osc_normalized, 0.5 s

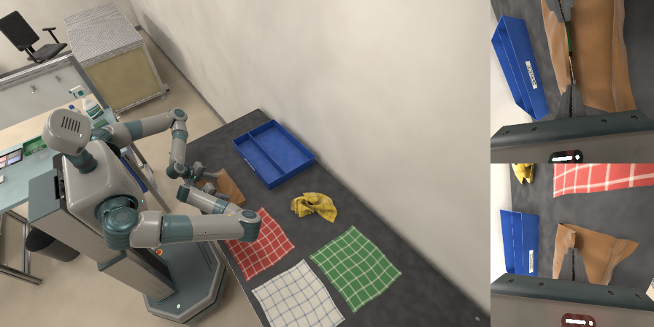R 460 -67 36, 64 0 -77, -77 0 -64, 2. L 468 88 35, 64 0 -77, -77 0 -64, 2. Base. Camera 322 -797 1150, 23 60 -77, 85 -50 -13

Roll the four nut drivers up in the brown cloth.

[0.000, -0.001, -0.027, 0.000, 0.000, 0.000, 0.92, -0.001, 0.004, -0.028, 0.000, 0.000, 0.000, 0.91, 0.000, 0.000, 0.000]
